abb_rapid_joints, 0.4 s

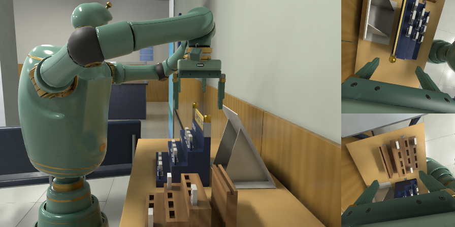R joints 124 47 -100 80 -119 125 -112, 548 -324 323, 0 0 -100, -98 -18 0, 108. L joints 97 44 -60 100 149 -136 30, 497 203 315, 4 -20 -98, -98 -18 -1, 98. Torso joints 281. Base. Camera 580 -1152 441, -13 98 -17, 99 13 1
T_ROB_R: MoveAbsJ [124.2,47.4,-100.2,80.2,-119.5,125.5,-111.6], vmax, fine, tool0;
T_ROB_R: g_MoveTo 108.2;
T_ROB_L: MoveAbsJ [96.6,44.0,-59.5,100.4,148.8,-136.2,29.7], vmax, fine, tool0;
T_ROB_L: g_MoveTo 98.2;
Set_torso [281.5];
Set_base [0.0,0.0,0.0];

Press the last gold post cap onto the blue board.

T_ROB_L: MoveAbsJ [103.8,46.7,-63.7,105.5,154.4,-133.8,33.2], vmax, fine, tool0;
T_ROB_L: g_MoveTo 110.0;
Set_base [0.1,0.2,0.0];
